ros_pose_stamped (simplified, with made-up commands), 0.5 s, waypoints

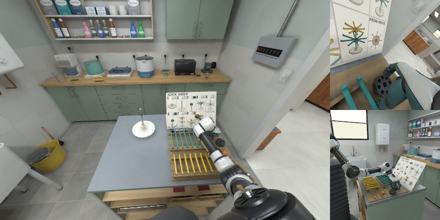R 421 -585 28, 0 0 -100, 8 -100 0, 73, tips 15 3 124, 24 91 125, 6 91 125, -10 40 66, -21 39 60. Base. Camera 70 -43 692, 72 -34 -60, -43 -90 0
pose: {position: {x: 0.4212, y: -0.5851, z: 0.0284}, orientation: {x: -0.999, y: -0.038, z: -0.001, w: 0.000}}
gripper: {position: 0.0731}
thumb: {thumb_x: 0.0152, thumb_y: 0.0027, thumb_z: 0.1243}
index: {index_x: 0.0237, index_y: 0.0907, index_z: 0.1253}
middle: {middle_x: 0.0061, middle_y: 0.0910, middle_z: 0.1254}
ring: {ring_x: -0.0100, ring_y: 0.0403, ring_z: 0.0659}
little: {little_x: -0.0209, little_y: 0.0395, little_z: 0.0595}
base: {forward: 0.0000, left: 0.0000, turn_left: 0.000}

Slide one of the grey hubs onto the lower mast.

pose: {position: {x: 0.4211, y: -0.5853, z: 0.0284}, orientation: {x: -0.999, y: -0.038, z: -0.001, w: 0.000}}
gripper: {position: 0.0420}
thumb: {thumb_x: 0.0154, thumb_y: 0.0133, thumb_z: 0.1243}
index: {index_x: 0.0236, index_y: 0.0796, index_z: 0.1253}
middle: {middle_x: 0.0061, middle_y: 0.0800, middle_z: 0.1255}
ring: {ring_x: -0.0100, ring_y: 0.0403, ring_z: 0.0660}
little: {little_x: -0.0213, little_y: 0.0395, little_z: 0.0589}
base: {forward: 0.0002, left: 0.0000, turn_left: 0.000}
